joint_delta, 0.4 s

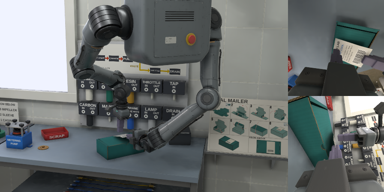R joints -20 -5 -42 66 47 29 -77, 345 -34 101, 99 0 -13, 13 1 99, 0. L joints 53 2 -89 63 -66 -37 52, 443 -31 110, 12 0 -99, -99 0 -12, 0. Torso joints 691. Base. Camera -1215 853 731, 83 -51 -23, -53 -85 1

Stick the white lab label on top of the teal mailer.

R504500504489491488502499 L483484481447556511454500 B500500500
